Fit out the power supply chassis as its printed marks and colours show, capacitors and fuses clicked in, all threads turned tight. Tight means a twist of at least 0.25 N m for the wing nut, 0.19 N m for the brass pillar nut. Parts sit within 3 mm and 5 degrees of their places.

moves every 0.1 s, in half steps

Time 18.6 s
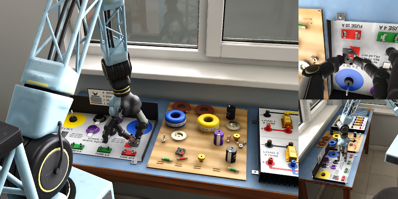C532 R477701515514599495404514524020t500478676i530599674m500522677r470600674e469529467

R500516500
R500520500
R500524500
R498522500
hold
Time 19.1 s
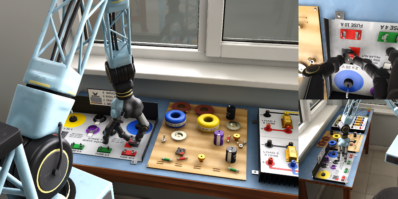C532 R478703515510600499403510524020t500479675i530599674m500523677r470602673e472530466

hold
hold
R498508500495500495500m500495499
R498502500496500500500t500501500m500498500r500499500
R500500500496500498500t500499500m500503500r500501500
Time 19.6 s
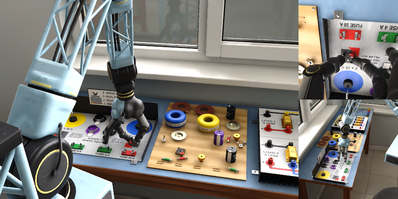C532 R477703515507600499403507524016t500480675i530599674m500519677r470601673e475531465

R500498500t500497501m500504501
R498494502t500497500m500504500
R502488500t500497500m500503500
R513476495500502498500t500496500m500504500r500501499
R531466490502504500500t500491500i500509495m500507500r500508495
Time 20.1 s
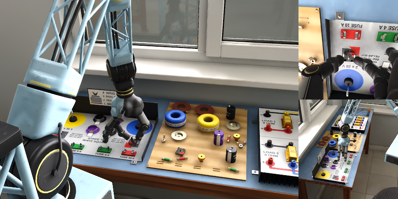C532 R478700515509600498403509524025t500477675i530599674m500525677r470602673e474529463

R565466476504506500500t500488501i500517490m500510501r500514491
R597476463504508502500i500519488r500516489
R616482457506510503500t500493500i500515489r500514490
R622486456506512503500i500509493m500501500r500509492
R620486456506510501500i500506495r500506495
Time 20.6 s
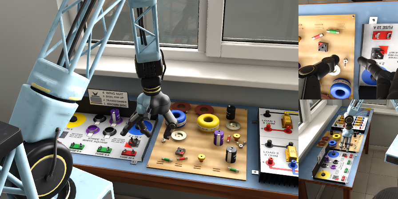C532 R504694506507600502406506532046t500465676i530621660m500534678r470621660e488525447

R620488456508510501500
R620488454508510501500
R620488454506512501500
R622486456506512501500
R620486456508510501500
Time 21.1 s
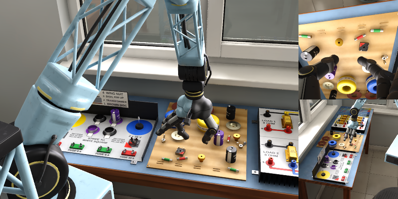C532 R537690494506600507409502542047t500464676i530624657m500534678r470624657e505527429

R616488455508510499500
R605492460506510499500
R580500471504506498500
R553506480502504500500
R525506491
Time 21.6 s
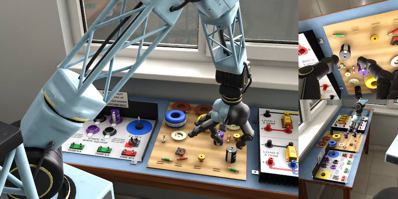C532 R562689484506599512412499548047t500464676i530624657m500534678r470624657e516532415

R508502499500502498500
hold
hold
R500518502500494500500
R500536502500490500500
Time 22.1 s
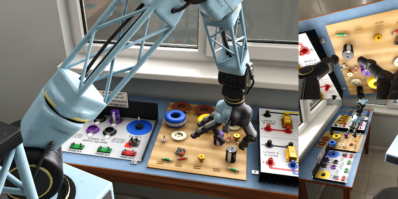C532 R563690484506599512412500547047t500464676i530624657m500534678r470624657e517533415

R500542502
R500536502
R498522502
hold
R500498498
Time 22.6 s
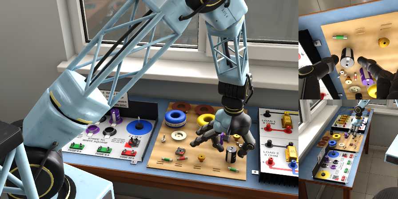C532 R563698485506599512411500545047t500464676i530624657m500534678r470624657e521538418

hold
Rt500501500m500499500
Rt500505500m500495500
Rt500508500m500492500
Rt500511500m500489500
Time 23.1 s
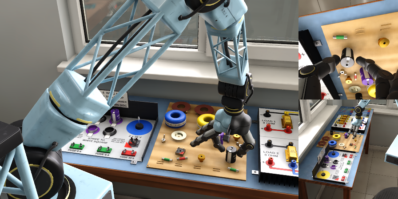C532 R563698485506599512411500545036t500469676i530624657m500528678r470624657e521537418

Rt500501500m500499500
Rt500510497i500497502m500485495r500497502
Rt500523490i500493506m500464483r500494505
Rt500537482i500492506m500447468r500493506
R500496500t500538481i500492506m500447467r500492506
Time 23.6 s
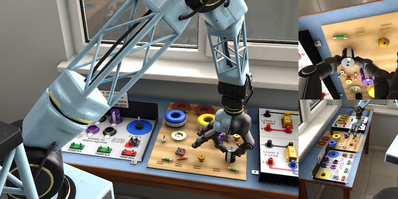C532 R563698485506599512411500545027t500473675i530617663m500524677r470618662e521537418

R496480504500498500500t500538481i500492506m500446466r500492506
R485462508i500492505r500492506
R455456525500496500500i500492505r500492505
R424462547500494500500i500492505r500492505
R406474561500492500500i500492505r500492505
